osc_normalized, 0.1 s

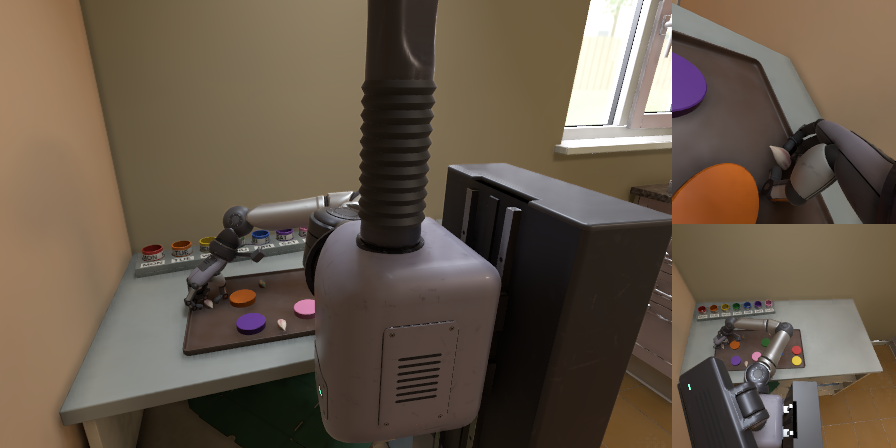R 315 -415 2, 0 0 -100, 87 49 0, 15, tips 14 20 90, 14 58 91, 5 36 62, -9 33 55. Base. Camera 167 335 461, -17 -92 -35, -98 18 0

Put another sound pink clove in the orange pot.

[0.000, 0.000, 0.000, 0.000, 0.000, 0.000, 0.61, 0.000, 0.000, 0.000, 0.000, 0.000, 0.000, 0.000, 0.000, 0.000, 0.000, 0.000, 0.000, 0.000, 0.000, 0.000]
